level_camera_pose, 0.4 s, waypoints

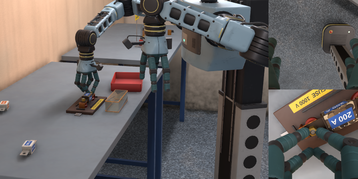R -196 564 1794, 0 100 0, -66 0 -75, 8, tips 19 -13 130, 19 12 130, -19 6 128, -19 -6 128. L 58 360 1232, 0 100 0, -24 0 97, 112, tips 19 66 131, 19 -66 131, -19 -66 131, -19 66 131. Base. Camera 1466, 0 30 95, 100 0 0
R451641698500600500434500425008t500500500i500500500m500500500r500500500 L514590558500600500476500597112t500500500i500500500m500500500r500500500 B500500500

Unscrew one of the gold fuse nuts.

R452641699500600500421500439012t500497500i500502500m500503500r500497500
